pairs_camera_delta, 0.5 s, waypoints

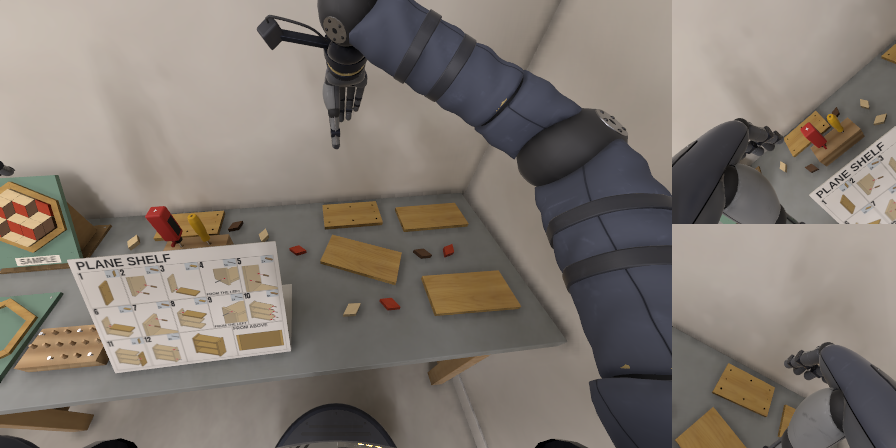R 0 -197 495, 0 68 73, 0 -73 68, 96, tips 15 -12 123, 21 106 124, 4 106 125, -13 107 122, -28 104 102. L -485 -37 305, 0 68 73, 0 73 -68, 96, tips 15 12 123, 21 -106 124, 4 -106 125, -13 -107 122, -28 -104 102. Base. Head 0 47. Camera 674, 0 -68 -73

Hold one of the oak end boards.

R: position x=+0 y=+0 z=+0 | L: position x=-8 y=+17 z=+39 rotation rx=-0.9 ry=+0.6 rz=-8.4 | head pan=-0.1 tilt=+0.0
